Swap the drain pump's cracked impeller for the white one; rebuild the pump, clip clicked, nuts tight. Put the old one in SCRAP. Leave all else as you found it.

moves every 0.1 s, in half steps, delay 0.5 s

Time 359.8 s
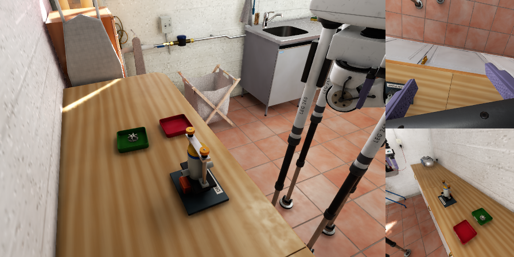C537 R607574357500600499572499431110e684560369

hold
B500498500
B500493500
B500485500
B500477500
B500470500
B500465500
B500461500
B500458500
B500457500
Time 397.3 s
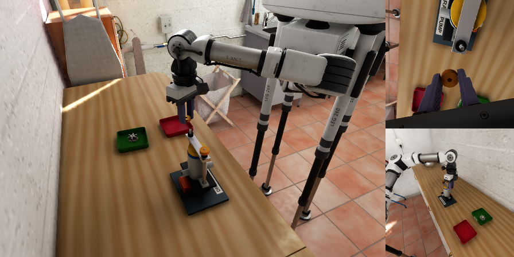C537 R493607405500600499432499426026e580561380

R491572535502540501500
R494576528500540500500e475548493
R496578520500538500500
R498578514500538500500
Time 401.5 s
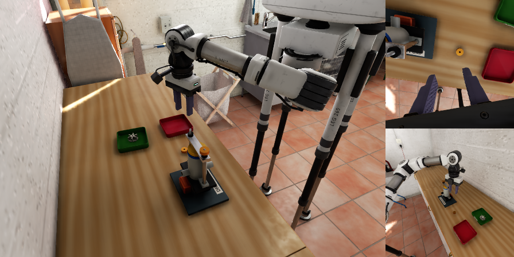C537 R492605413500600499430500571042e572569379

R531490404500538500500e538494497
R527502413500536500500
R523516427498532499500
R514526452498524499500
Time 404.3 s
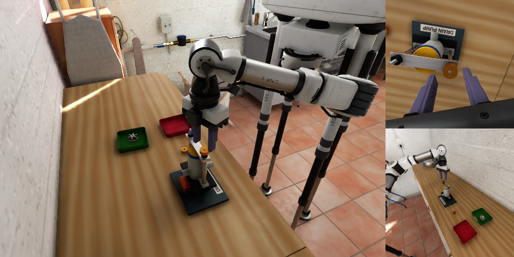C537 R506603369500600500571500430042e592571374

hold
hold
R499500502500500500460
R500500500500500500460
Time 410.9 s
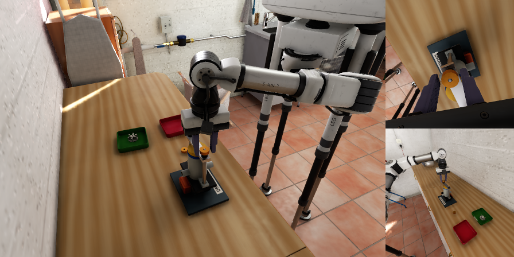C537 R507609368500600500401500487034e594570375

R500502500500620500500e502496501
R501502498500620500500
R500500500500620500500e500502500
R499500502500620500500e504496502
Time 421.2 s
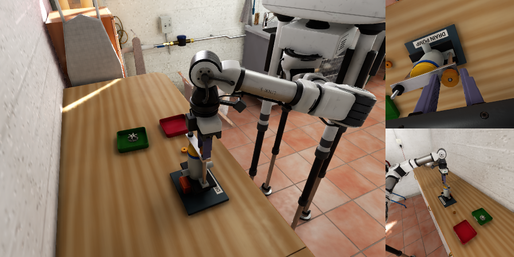C537 R507609369500600500528500404034e593577373

R500500500500458500500e510460511
R500500500500418500500
R500500500500392500500
R500500500500384500500
R500500500500380500500
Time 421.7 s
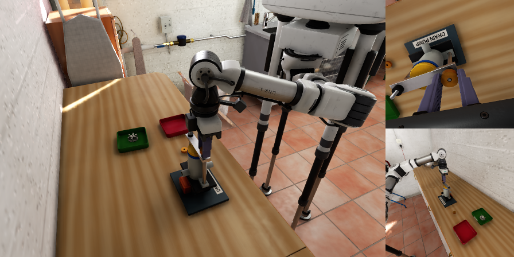C537 R507609368500600500528500404026e593577373

R500500500500380500500e503480508
R500500500500380500500
R499500502500380500500
R499500502500380500500e503478508
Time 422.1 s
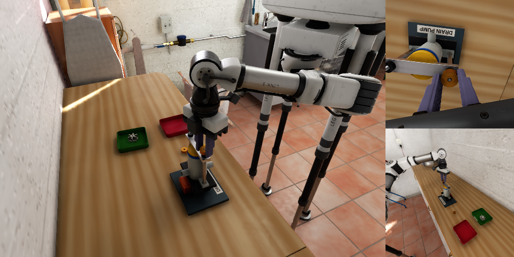C537 R507608368500600499575500434026e594570375

R499500502500380500500e500498500
R499500502500380500500e499506497
R499500502500380500500e500502500
R497500501500380500500e496504498
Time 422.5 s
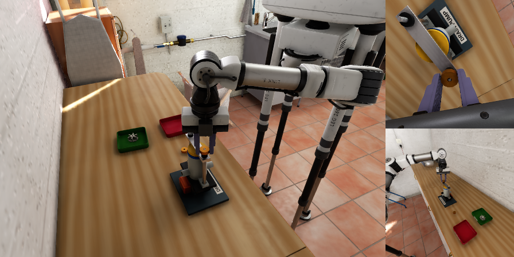C537 R507608368500600499599500511026e595566376

R498500499500380500500
R498500499499380502500e500500500
R498500499499380502500e501502498
R498500499499380502500e503502499
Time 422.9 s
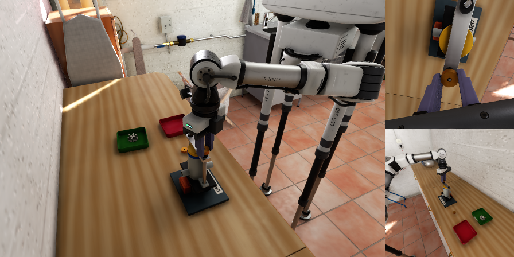C537 R507608369500600499558501581026e595564377

R498500499499380502500e499504497
R498500499500380500500
R498500499500380500500e499506497
R498500499500380500500
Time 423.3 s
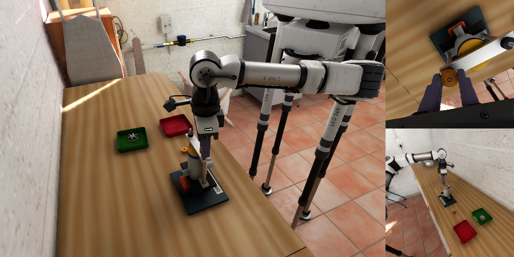C537 R507608369500600499479501598026e595563377

R499500497500380500500e499506497
R499500497500380500500e501504498
R499500497500378500500
R499500497498378499500e501496503
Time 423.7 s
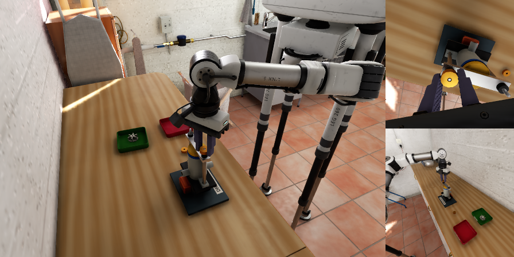C537 R507608369500600500414500550026e595563377

R501500498498380499500e500500500
R501500498500384500500
R501500498500396500500
R501500498500432500500
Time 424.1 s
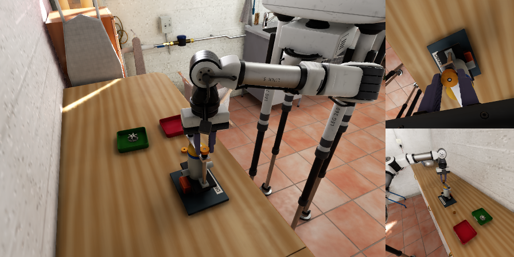C537 R507608369500600500405500470026e595564377

hold
hold
hold
R501500498500500500510
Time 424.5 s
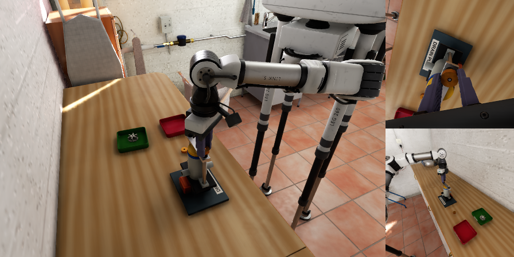C537 R506608369500600500457500410026e595563377

R501500498500500500508
hold
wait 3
R499500502500524500500
R499500502500564500500
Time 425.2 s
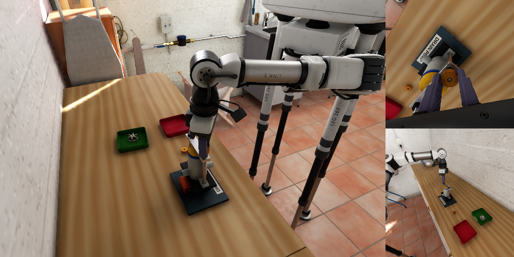C537 R506608369500600500476500403026e596560379

R499500502500598500500
R500500500500612500500
R500500500498618499500
R500500500498620499500
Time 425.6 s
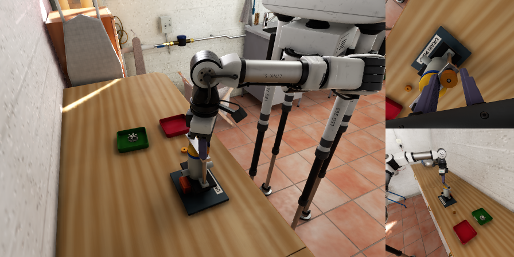C537 R507608368500600500476500403034e596560379

R500500500500620500500e497536488
R500500500500620500500
R500502500500620500500
R499500502500620500500
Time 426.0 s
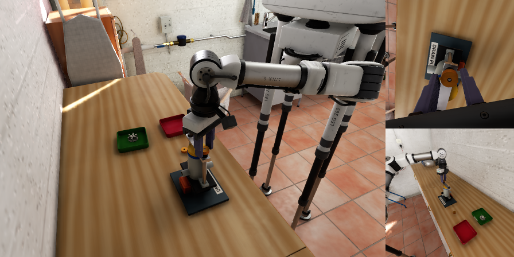C537 R507608369500600500427500431034e595564377

R499500502500620500500e498500499
R500500500500620500500
R501500498500620500500
R500500500500620500500e499496502
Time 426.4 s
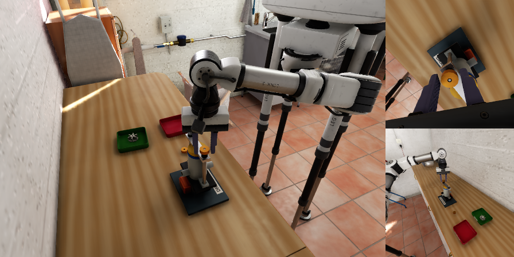C537 R507608368500600500400500507034e594571374

R498500499500620500500
R500498500500620500500
R500500500500620500500e500500500
R501502498500620500500e501490503
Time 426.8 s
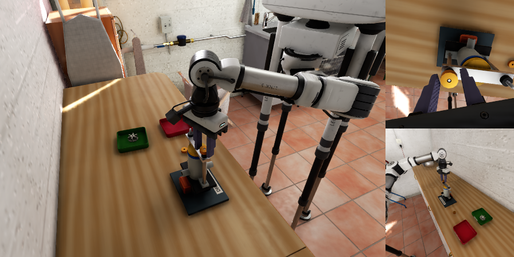C537 R507608369500600499438501579034e594572374

R502500501500620500500
R501500503500620500500e502498501
R498500499500620500500e504496502
R498500499500620500500
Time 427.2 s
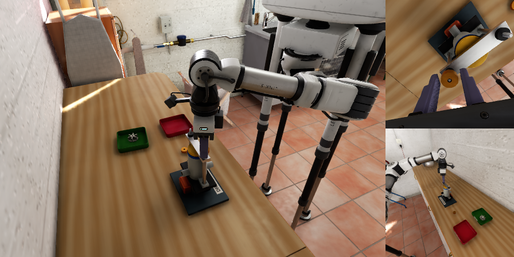C537 R507608369500600500517500599034e593574374

R500500500500620500500e500498500
R500502500500620500500e504494502
R501498498498620499500
R499500502500620500500e494508498
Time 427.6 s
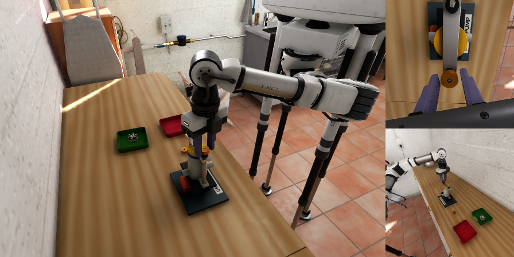C537 R507608369500600500585500553034e594573374

R500500500500618500500e502498501
R500500500500614500500
R502500501500588500500
R500502500500546500500
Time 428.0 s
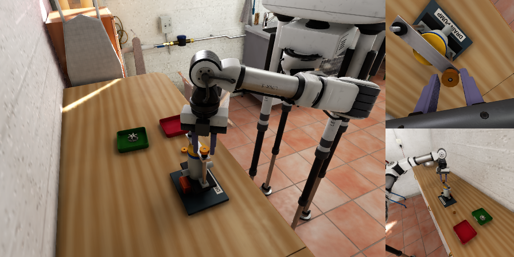C537 R507608368500600499596500473034e594572374

hold
hold
R500498500500500500467
hold
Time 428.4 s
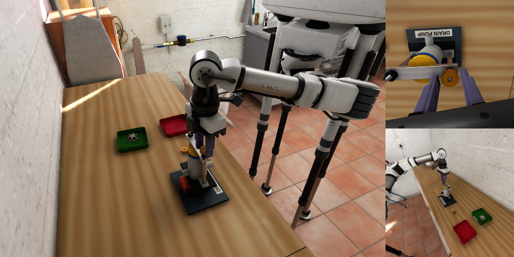C537 R507608369500600500547500411034e594573374

R500500500
hold
hold
hold
R500500500500480500500
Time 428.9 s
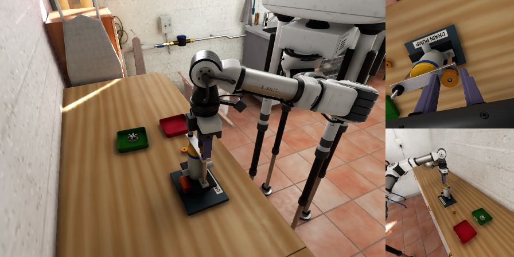C537 R507608369500600500527500404034e593575373

R500500500500446500500
R500500500500412500500e503472508
R500498500500392500500
R500498500500384500500
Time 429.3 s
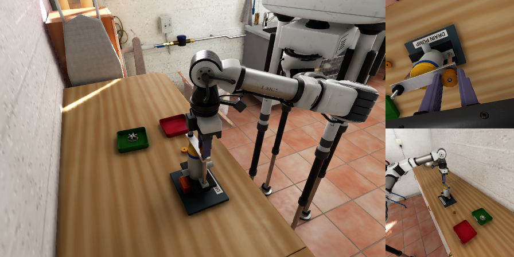C537 R507608369500600500527500404024e593575373

R500498500500380500500
R500498500500380500500
R500498500500380500500
R500496500500380500500e502478510
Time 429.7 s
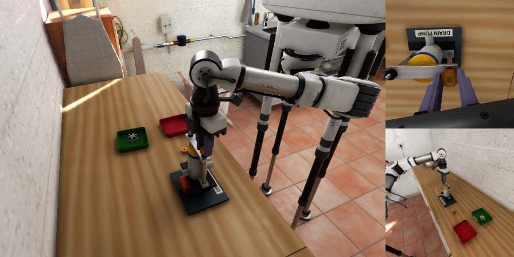C537 R507608369500600499565500424024e594572374

R500496500500380500500e500492504
R500496500500380500500
R500496500500380500500e499504497
R500496500500380500500
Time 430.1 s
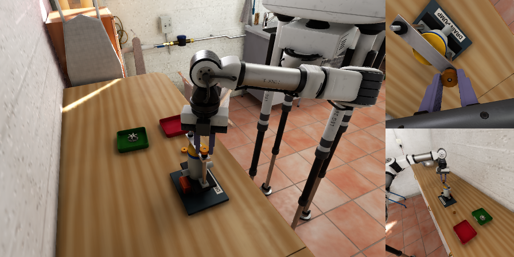C537 R507608369500600499600500496024e595566376

R498496499500380500500e499506497
R498494499500380500500e499498502
R498494499499380502500
R498494499499384502500e500500500
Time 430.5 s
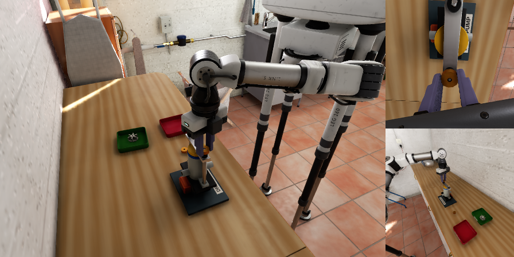C537 R507608369500600499570500571024e595563377

R498494499500394500500
R498494499500422500500
R498494499499460502500
hold
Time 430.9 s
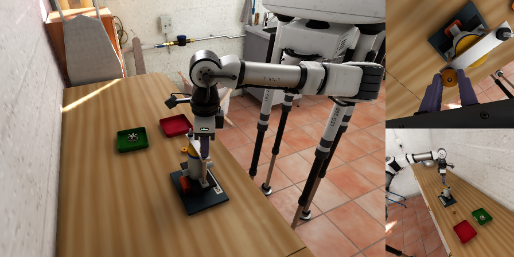C537 R507608369500600500495500600024e595564377

hold
R498494499500462500500e498512495
R498494499500422500500e498510495
R498494499497394501500e500500500
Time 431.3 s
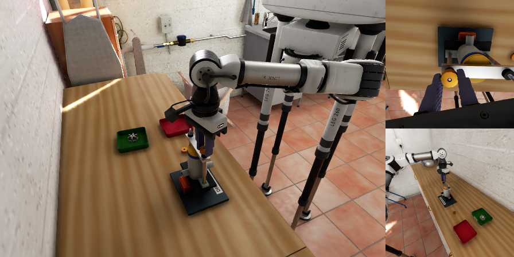C537 R507608369501600500436500577024e595563378

R498494499497386501500e500500500
R500498500500382500500
R500500500502380501500e499506497
R500500500500380500500
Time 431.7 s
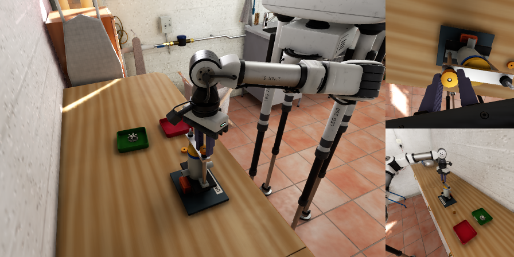C537 R507608369500600500423500564024e595563377

R498500499500380500500e499496502
R500498500500386500500e498502499
R500500500500400500500
R500502500500438500500
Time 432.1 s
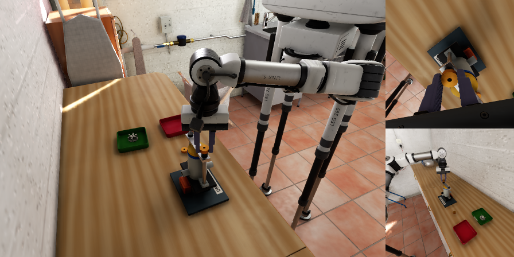C537 R506607369500600500400500491024e595563377

hold
R500498500500496500500
hold
hold
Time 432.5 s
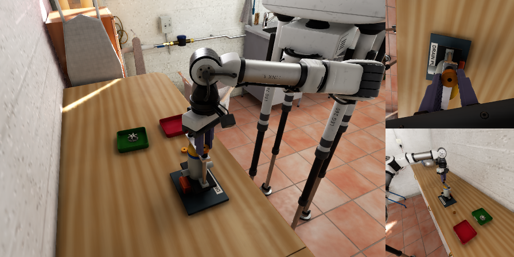C537 R506607369500600499438499422024e595563377

R500482500
R500464500
R502452494500504500500
R506460487500508500500
R513490471500518500500
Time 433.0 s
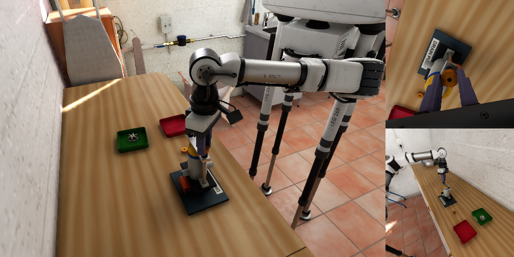C537 R506607369500600499454499411024e595562378

R522524455500528500500
R528550445500536500500
R528560445500538500500e522548479
R525566452500538500500e520550480
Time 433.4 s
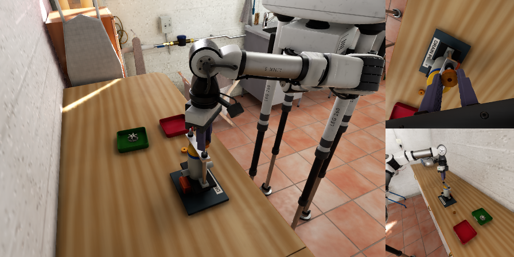C537 R507602368500600499453499412024e595560379

R521570457500538500500e519550482
R517574466498538499500
R514578473498540499500
R510582482500540500500
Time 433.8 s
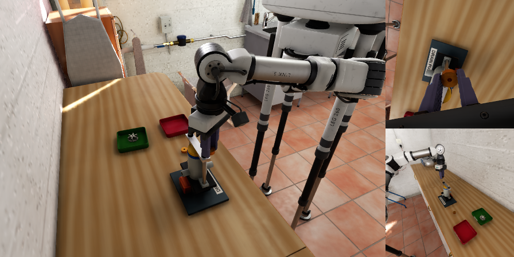C537 R510604360500600500438500421024e597563377

R506584487500538500500
R502586494500538500500
R501586498499538502500
R499584502499538502500
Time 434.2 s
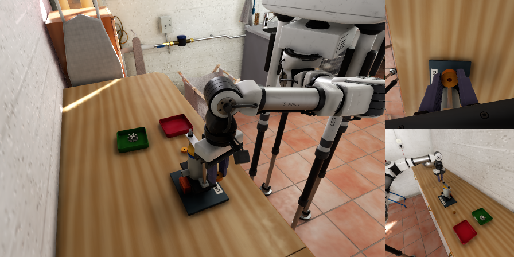C537 R515618351500600500420500440024e601573374

R501582503500538500500
R502572501500534500500
R500562500500526500500
R500544500500514500500
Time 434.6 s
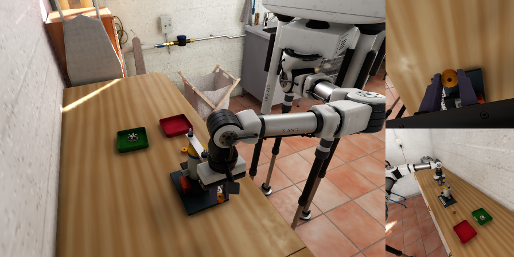C537 R516635349501600500407500464024e603582371

R499530502500506500500
R500514500
hold
hold
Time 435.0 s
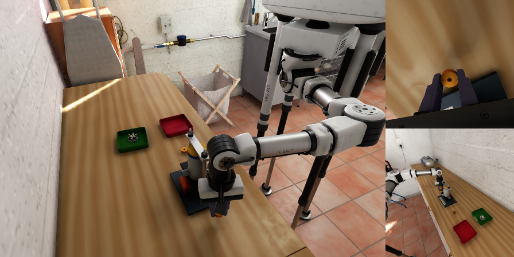C537 R516652349500600500401500490024e604591370

R500502500500500500518
hold
hold
hold
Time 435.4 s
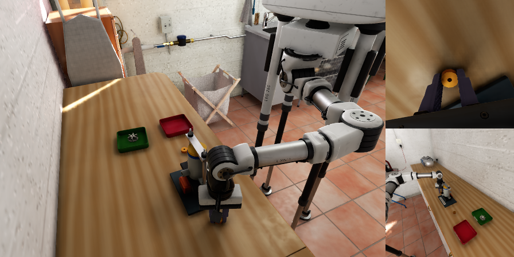C537 R516658349500600499400500497024e604594370

hold
hold
hold
hold
R500482500
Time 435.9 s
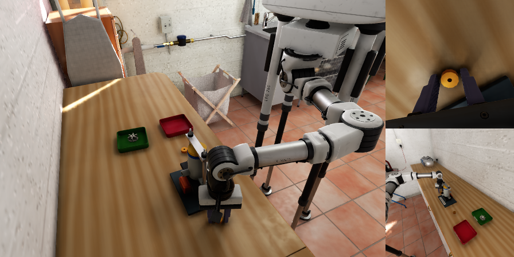C537 R516658349500600499400500497042e604594370

R501464498500506500500
R501448498500518500500
R500442500500530500491
R500440500500538500500
R500440500500540500500
R500442500500538500500
R500442500500538500500
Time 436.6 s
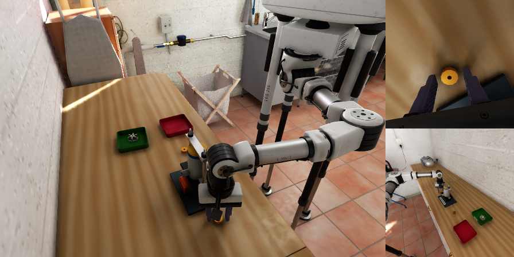C537 R516655349500600499400500498042e604593370

R500442500500538500500
R498440499500540500500
R498440499501538498500
R497440501501538498500
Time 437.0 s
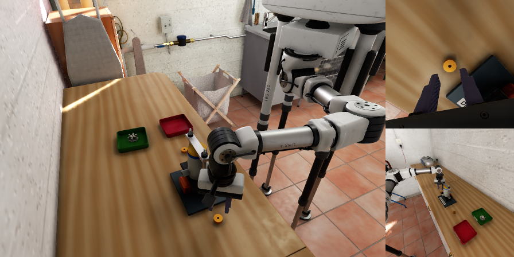C537 R516643349500600499402500522033e604587371

R498442504500538500500
R497442507500540500500
R495444511500538500500e489484504
R491444516500538500500e483482504
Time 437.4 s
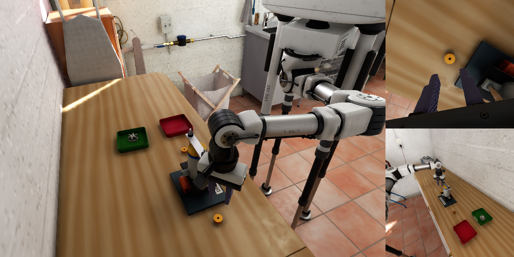C537 R516631349500600499412500547033e603582372

R489448521500538500500e485482504
R486450527500538500500e482478505
R484454532500538500500e482482505
R482458536500538500500e481484505
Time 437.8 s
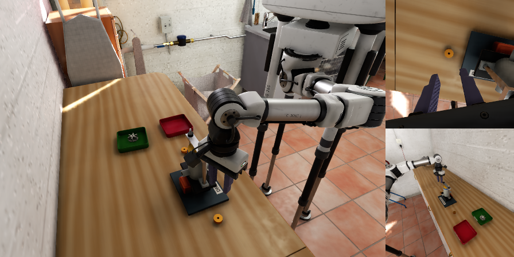C537 R516619349500600500428500569033e602577373

R480464541500540500500
R478470545500540500500
R478480547500538500500
R478492545500536500500
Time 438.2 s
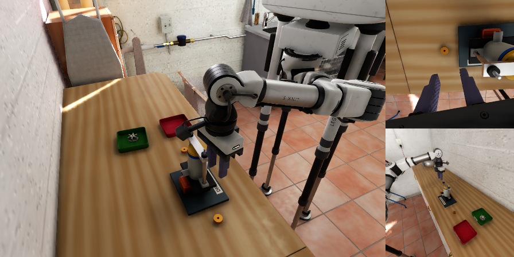C537 R514609354500600500449500586033e599573373

R483510534500532500500
R490524518500526500500e498504499
R498520506e502498501
R499508502
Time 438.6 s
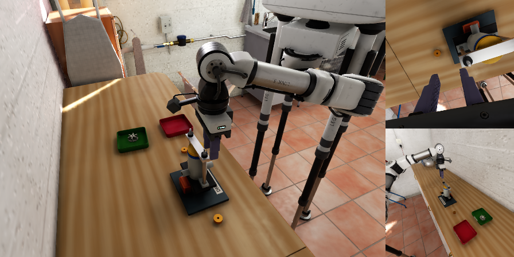C537 R510601362500600499475501597033e595571374

R500500500500500500500
hold
hold
R503518499
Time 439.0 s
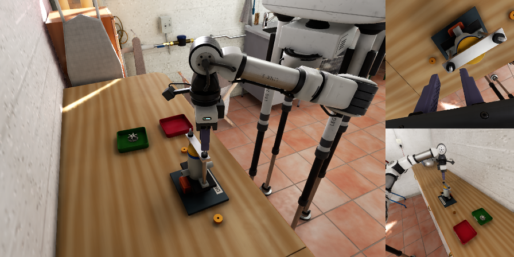C537 R506602368500600499497501600033e592571374

R503534499
R503544499
R500538500
R502524501
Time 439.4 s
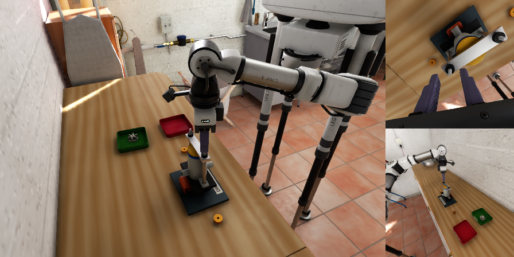C537 R506603369500600499499501600033e592570375

hold
R500500500
R498500499500500500467
hold
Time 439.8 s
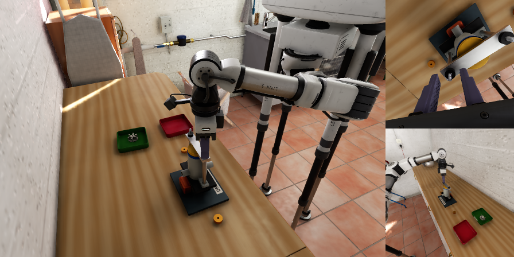C537 R507609368500600499499501600033e594573374

hold
hold
hold
hold
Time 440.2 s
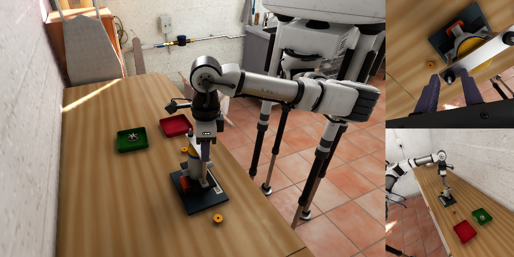C537 R507611368500600499499501600033e594574373

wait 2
R500480500
R500460500
R500442500
R499442497
R496464483
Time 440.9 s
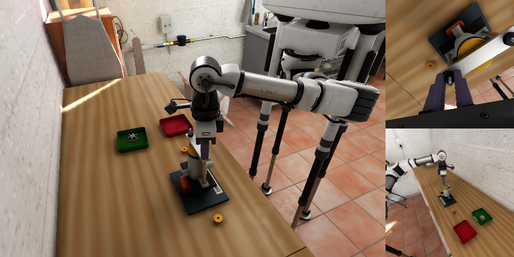C537 R507611368500600499499501600016e594574373

R494494463
R491534440
R487560425
R487580420
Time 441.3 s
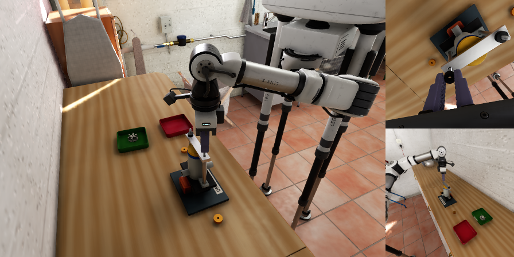C537 R507603368500600499499501600016e593571374

R488586423
R489596434
R491604446
R494612463
